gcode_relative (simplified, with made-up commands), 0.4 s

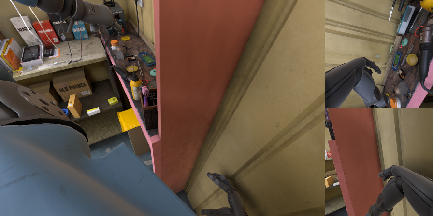R 301 18 792, -13 79 -60, 88 37 31, 96, tips 17 -13 122, 29 106 123, 6 107 125, -18 107 121. L 408 622 1132, 40 50 -77, -85 52 -11, 41, tips 17 -7 124, 27 -85 125, 6 -44 75, -13 -40 67. Camera 105 55 1385, 48 45 -76, 68 -73 0

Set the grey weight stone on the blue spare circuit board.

M2
